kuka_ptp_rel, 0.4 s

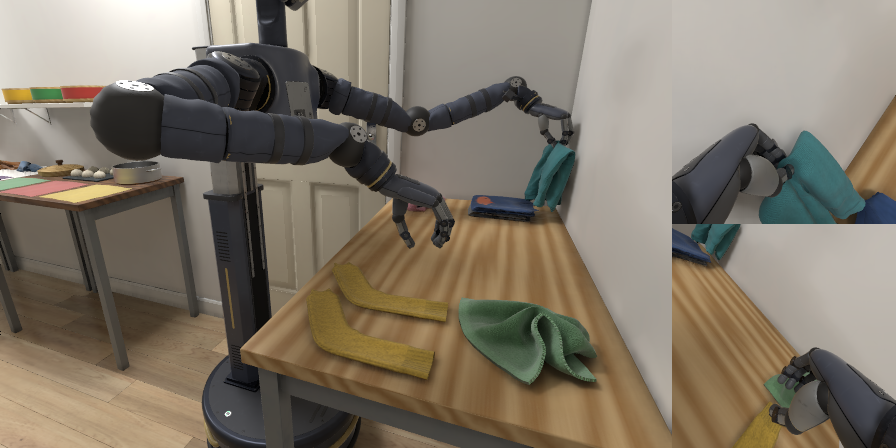R joints 58 75 -76 129 38 -46 51, 479 -244 922, 16 6 -98, 93 33 17, 30, tips 15 24 124, 21 69 125, 4 69 125, -13 70 122, -28 71 109. L joints 66 25 -1 44 46 -71 -41, 764 382 1024, 23 -10 -97, -88 39 -25, 0, tips 19 -46 122, 16 -60 126, 4 -53 125, -13 -49 121, -27 -51 109. Torso joints 698. Base. Camera 569 -894 1172, -35 88 -32, 93 37 -2

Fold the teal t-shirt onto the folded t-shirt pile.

R: PTP_REL {A1 -0.09, A2 0.10, A3 -0.03, A4 -0.05, A5 -0.03, A6 0.18, A7 -0.03}
R: GRIP(30.2)
L: PTP_REL {A1 -6.85, A2 1.74, A3 1.63, A4 11.64, A5 0.94, A6 -3.81, A7 4.07}
